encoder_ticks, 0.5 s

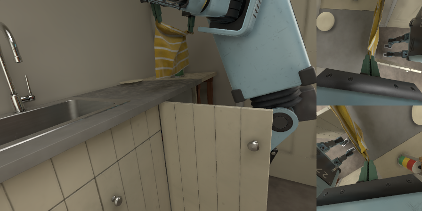R joints 141 34 -80 127 118 -96 24, 307 -109 1204, 17 0 -99, 94 -30 16, 3. L joints 125 60 -64 128 122 -88 -20, 328 178 1233, 14 -43 -89, -98 8 -19, 2. Torso joints 468. Base. Camera -97 839 1064, 57 -78 -26, -82 -56 -12
3647,2438,1134,3496,3392,961,2316,3,3472,2736,1323,3507,3434,1048,1822,2,468,0,0,2048

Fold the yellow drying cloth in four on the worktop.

3686,2431,1093,3501,3416,987,2528,0,3470,2742,1325,3517,3445,1047,1829,4,467,0,0,2048
